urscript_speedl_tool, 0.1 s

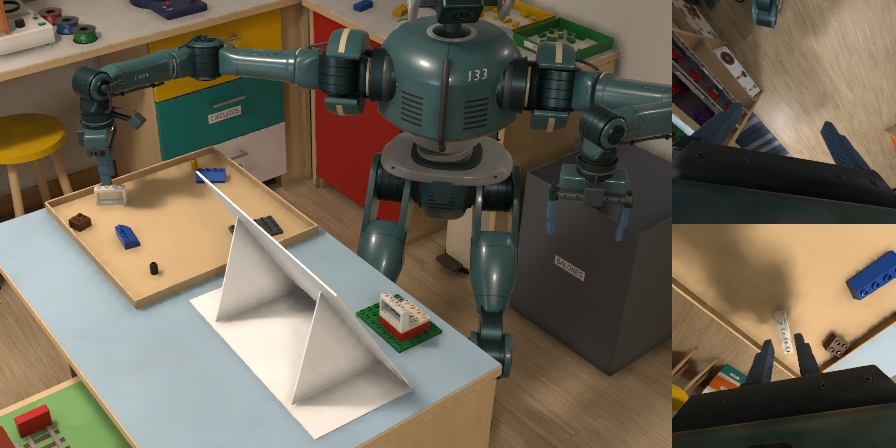R -483 1004 1698, 1 100 0, 7 0 -100, 29. L 445 948 1403, 0 100 0, 98 0 -18, 110. Base. Camera 1079, 0 55 83, 100 0 0

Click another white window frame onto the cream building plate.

speedl(in_tool([-0.004, -0.003, 0.001, 0.00, 0.00, 0.00]), a=5) # right
rq_move(187) # right
speedl(in_tool([0.000, 0.000, 0.000, 0.00, 0.00, 0.00]), a=5) # left
rq_move(0) # left
set_base([0.000, 0.000, 0.00])
